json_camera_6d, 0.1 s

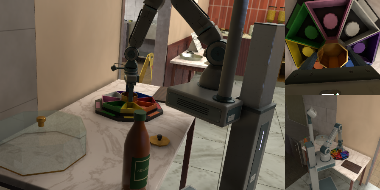R -70 5 1488, -8 95 30, -18 -31 93, 96. Base. Camera 541, 8 -95 -31
{"arm": {"position": [-0.070, 0.005, 1.488], "rotation": [-0.981, -0.018, -0.195, -0.180, -0.313, 0.933], "gripper": 0.096}, "base": [0.000, 0.000, 0.000]}

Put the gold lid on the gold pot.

{"arm": {"position": [-0.068, -0.012, 1.483], "rotation": [-0.981, -0.019, -0.195, -0.179, -0.314, 0.932], "gripper": 0.096}, "base": [0.000, 0.000, 0.001]}
